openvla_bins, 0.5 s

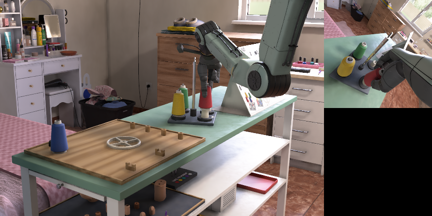R 168 -65 1617, 0 97 25, 25 -24 94, 35, tips 19 27 149, 31 81 150, 9 81 150, -13 52 67. Base. Camera 464, 1 -97 -25

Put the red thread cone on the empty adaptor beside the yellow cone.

128 145 132 128 128 128 44 128 128 128 128 128 128 128 128 128 128 128 128 128 128 128
